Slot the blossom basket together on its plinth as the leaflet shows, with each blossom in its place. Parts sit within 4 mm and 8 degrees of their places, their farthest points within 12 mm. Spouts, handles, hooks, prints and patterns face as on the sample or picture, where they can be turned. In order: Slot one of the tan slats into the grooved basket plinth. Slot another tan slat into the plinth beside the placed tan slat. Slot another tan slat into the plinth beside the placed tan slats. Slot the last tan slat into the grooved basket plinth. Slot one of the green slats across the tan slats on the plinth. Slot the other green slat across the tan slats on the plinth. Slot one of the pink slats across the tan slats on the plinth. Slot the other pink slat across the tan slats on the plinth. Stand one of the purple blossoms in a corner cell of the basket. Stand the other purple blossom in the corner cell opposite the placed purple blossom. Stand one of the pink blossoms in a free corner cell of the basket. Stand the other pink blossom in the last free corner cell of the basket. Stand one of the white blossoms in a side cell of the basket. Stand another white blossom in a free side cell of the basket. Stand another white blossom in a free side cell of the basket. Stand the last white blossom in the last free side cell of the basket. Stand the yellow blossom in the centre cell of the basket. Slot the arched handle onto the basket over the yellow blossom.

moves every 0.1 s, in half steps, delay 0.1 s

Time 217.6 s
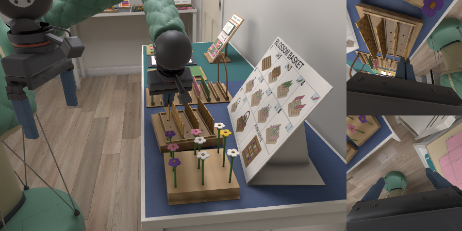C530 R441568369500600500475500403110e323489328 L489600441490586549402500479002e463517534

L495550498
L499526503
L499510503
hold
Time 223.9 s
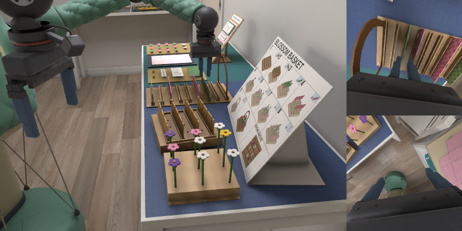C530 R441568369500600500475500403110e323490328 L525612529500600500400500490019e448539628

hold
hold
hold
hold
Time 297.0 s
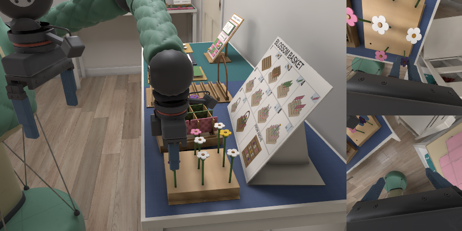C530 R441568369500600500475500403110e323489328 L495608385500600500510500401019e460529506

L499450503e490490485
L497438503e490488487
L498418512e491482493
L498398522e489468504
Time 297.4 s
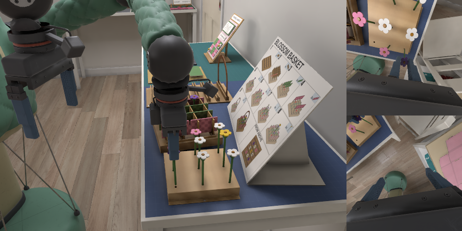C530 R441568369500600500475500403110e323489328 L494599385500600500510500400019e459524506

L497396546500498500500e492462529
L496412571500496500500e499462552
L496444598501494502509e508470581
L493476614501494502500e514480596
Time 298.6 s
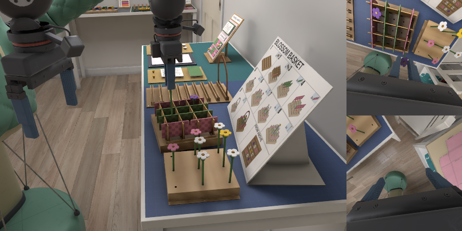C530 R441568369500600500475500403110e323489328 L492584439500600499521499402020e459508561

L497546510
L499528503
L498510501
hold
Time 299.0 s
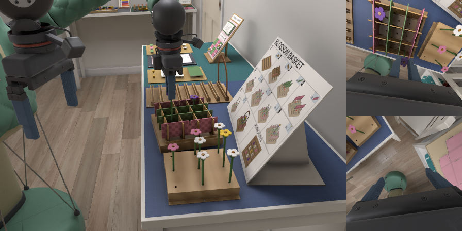C530 R441568369500600500475500403110e323490328 L492593443500600500521500402020e461512564

L497496503
hold
hold
hold
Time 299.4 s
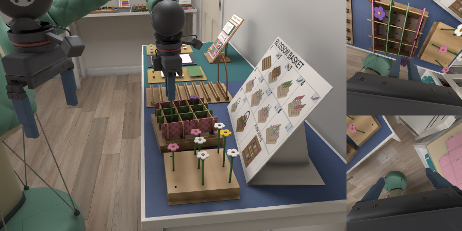C530 R441568369500600500475500403110e323490328 L492593443500600500521500402020e461512564

L501498502
L500498500
hold
hold
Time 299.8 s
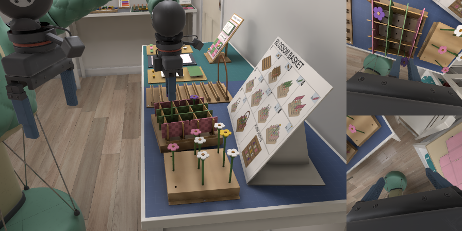C530 R441568369500600500475500403110e323490328 L493594443500600500521500402020e461512563

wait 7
L498496505
hold
hold
hold
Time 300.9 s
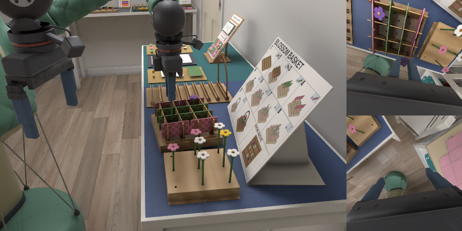C530 R441568369500600500475500403110e323490328 L492594443500600500521500402020e461512564

L499510503
L499522503
L499532503e511518485
L499532503
L499528503
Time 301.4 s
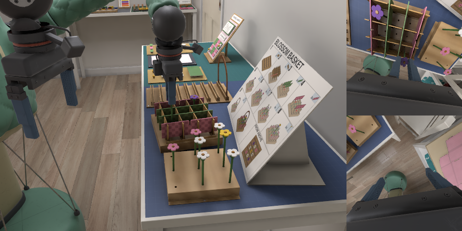C530 R441568369500600500475500403110e323490328 L493598443500600500521500402020e462513563

L500522504
L499520503
L499520503
L499520503
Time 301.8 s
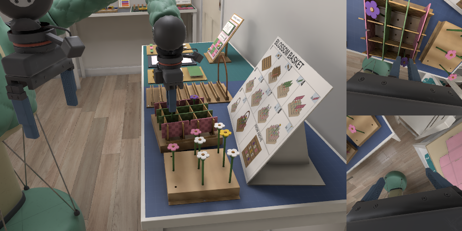C530 R441568369500600500475500403110e323489328 L493603443500600500521500402020e463516563

L499518503
L497510503
hold
L498496501
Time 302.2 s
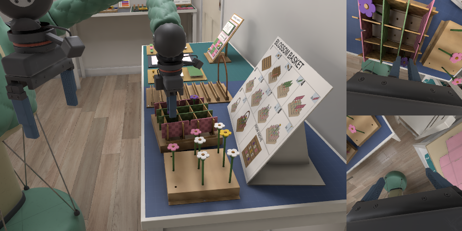C530 R441568369500600500475500403110e323489328 L493608443500600500521500402020e464518562

hold
hold
hold
L499498503500500500516
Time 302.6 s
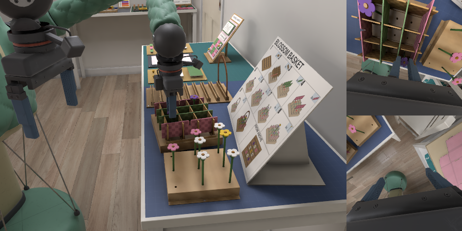C530 R441568369500600500475500403110e323489328 L493607443500600500521500402020e464518562

hold
hold
hold
L499494503
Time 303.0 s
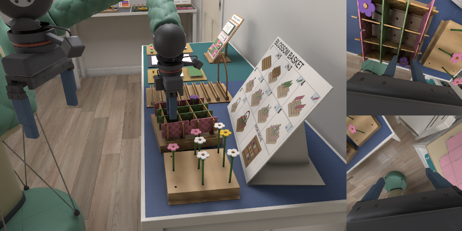C530 R441568369500600500475500403110e323489328 L493608443500600500521500402036e464518562

L499480503
L499464498e497490486
L499452477500502500503
L499450449
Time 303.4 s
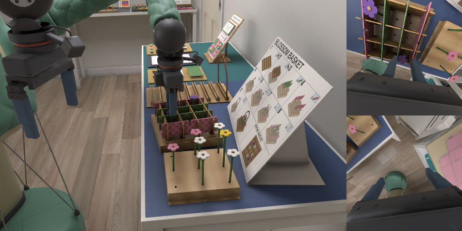C530 R441568369500600500475500403110e323489328 L493603443500600500521500402036e464516562

L499460421500506500500
L500472401499508498500e506510395
L501482394499508498500e504516385
L502484390499508498500e501522382
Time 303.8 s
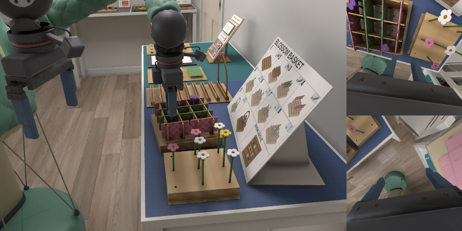C530 R441568369500600500475500403110e323489328 L493596425500600500517500401039e463515549

L500492397500508500500e500532386
L500498401498508501500e497534389
L500516429497506499500
L500530457499504498500
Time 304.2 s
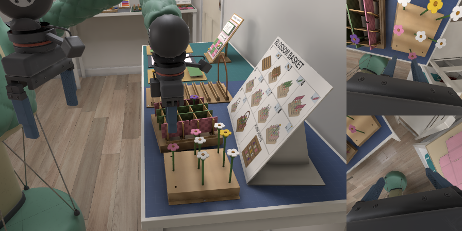C530 R441568369500600500475500403110e323489328 L493596404499600500511500401039e462518527

L500530483
L499520496
L499508503
hold
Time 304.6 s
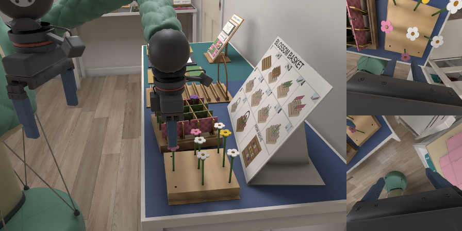C530 R441568369500600500475500403110e323489328 L493602400500600500510500400039e463522521

hold
hold
L501510502
L503522501
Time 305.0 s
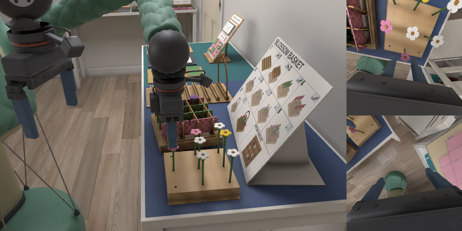C530 R441568369500600500475500403110e323489328 L493602400500600500510500400039e463522521

L503530501e505528481
L501522502e504522483
L499512503e503518486
hold
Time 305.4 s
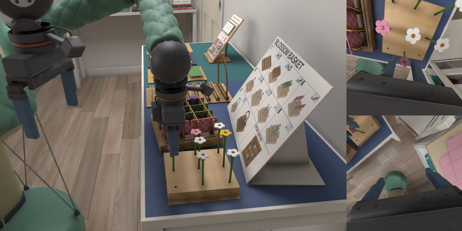C530 R441568369500600500475500403110e323489328 L494608400500600500510500401039e463524520

hold
L496496501500500500497
L499496503500500500496
hold
L499498503500500500497
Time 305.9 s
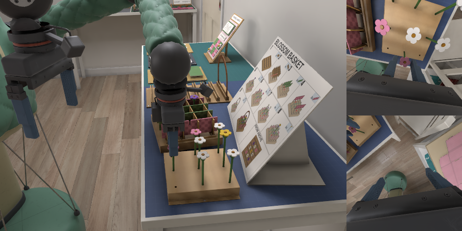C530 R441568369500600500475500403110e323489328 L494608400500600500510500401035e463524520

hold
L496496501500500500497
L499496503
L499496503498500501497
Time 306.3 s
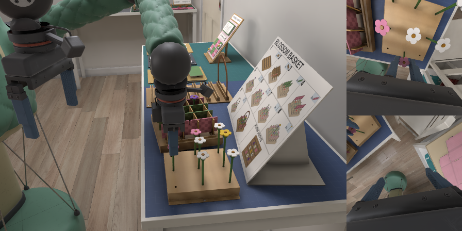C530 R441568369500600500475500403110e323489328 L494608400500600500510500401029e463525520

hold
hold
L499498503500500500497
hold
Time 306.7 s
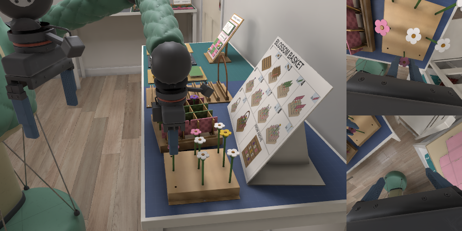C530 R441568369500600500475500403110e323489328 L494608400500600500510500400026e464525521

hold
hold
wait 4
L497496503499500498497
L497496503499500498496
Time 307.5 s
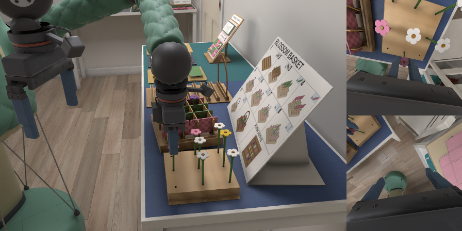C530 R441568369500600500475500403110e323489328 L494608400500600500510500400024e464525520

L499496503500500500509
hold
L498496501500500500497
hold
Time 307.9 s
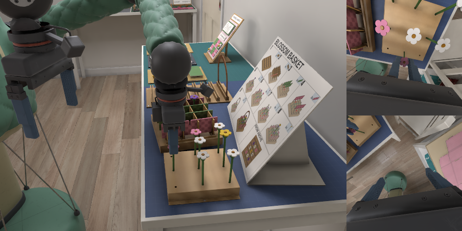C530 R441568369500600500475500403110e323489328 L494608400500600500510500401023e464525521

hold
L499498503500500500509
hold
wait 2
L497496503500500500497
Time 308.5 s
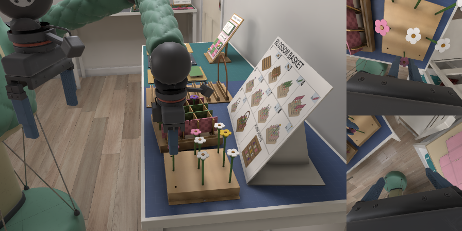C530 R441568369500600500475500403110e323489328 L494608400500600500510500401022e464525520

L497496503500500500509
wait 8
L499484503
L499468503
L499454503
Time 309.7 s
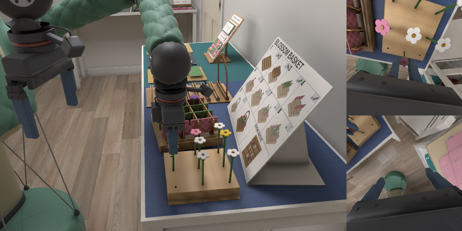C530 R441568369500600500475500403110e323489328 L494607400500600500510500400022e464525520

L495450509e493488494
L481446529e494476517
L465442553500498500500e494466545
L451446577500496500500e497464568
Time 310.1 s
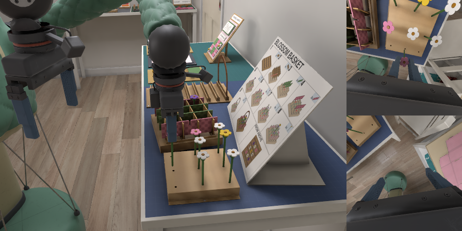C530 R441568369500600500475500403110e323489328 L493598401500600500510500401022e462519523

L445456588500494500500e497466579
L447466594e495472581
L450470597501496502500e493476586
L466468604501494502500e491480592
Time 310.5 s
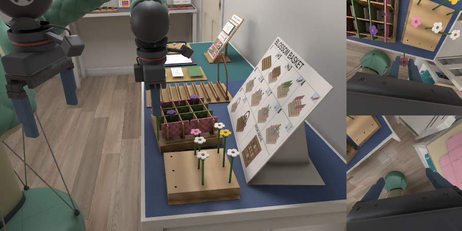C530 R441568369500600500475500403110e323489328 L483589418501600500513500401022e460510541

L482468608501494502500e492486594
L505468612501494502500e492494595
L522472610500494500500e492502589
L534478607500494500500e492510585
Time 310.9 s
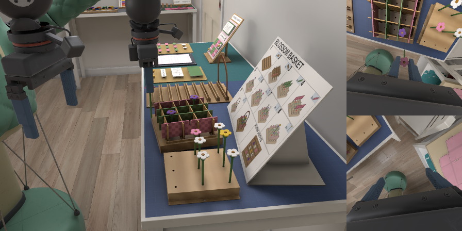C530 R441568369500600500475500403110e323489328 L479583439500600500517500401022e457504563

L538488603e495516579
L537508589500496500500e499524563
L526532567e506530543
L516554541502498499500e514534518
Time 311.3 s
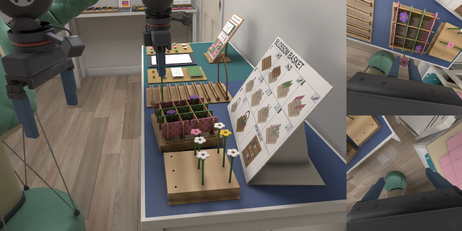C530 R441568369500600500475500403110e323489328 L486581459500600499520499402022e455506581

L505560517e518532497
L500546504e517526489
L499526503e513518490
hold
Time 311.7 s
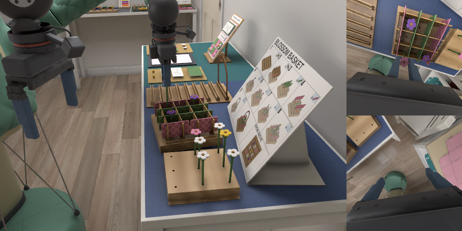C530 R441568369500600500475500403110e323490328 L489593464500600500521500402022e457511584

L497500503
hold
hold
hold
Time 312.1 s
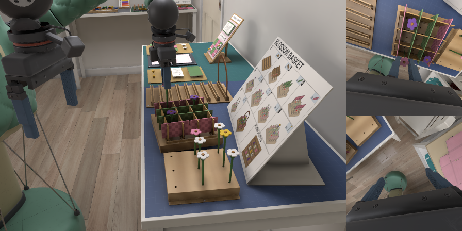C530 R441568369500600500475500403110e323489328 L489594464500600500521500402022e457511584

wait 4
L499508503
L499522503
L499532503
L498532501
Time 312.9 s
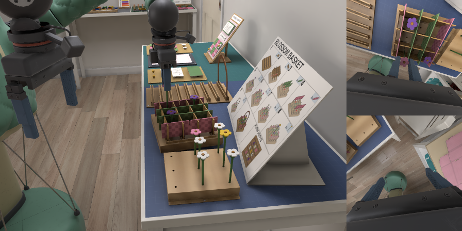C530 R441568369500600500475500403110e323489328 L489596464500600500521500402022e458512584

L496526501
L497522503
L499518503e508514488
L499520503e509514486
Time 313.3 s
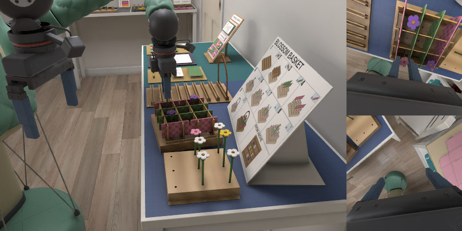C530 R441568369500600500475500403110e323489328 L489602464500600500521500402022e459515584

L498520501e510514487
L499518503
L499512503
hold
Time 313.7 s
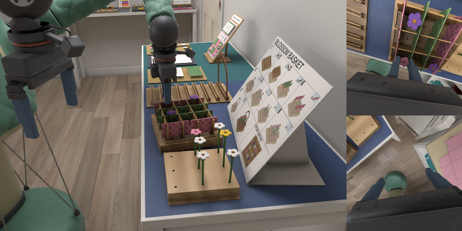C530 R441568369500600500475500403110e323490328 L489607464500600500521500402022e460517583

hold
hold
L497496503500500500514
hold
hold
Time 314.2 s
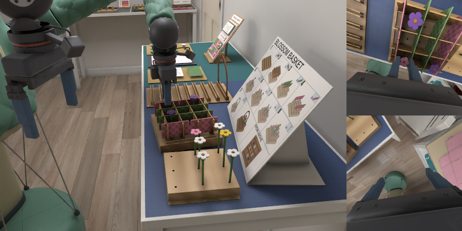C530 R441568369500600500475500403110e323490328 L488608464500600500521500402022e460517583

hold
L499490503
L499476503
L505460490
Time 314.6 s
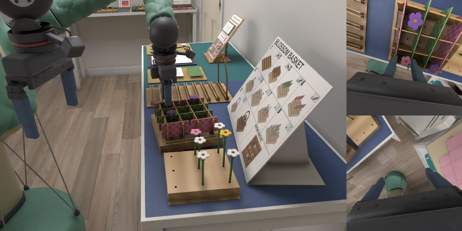C530 R441568369500600500475500403110e323490328 L489607464500600500521500402036e460517583

L512452470500502500500
L522454442500504500500e511494435
L531468421500506500500e517500412
L537478408500506500500e522510397
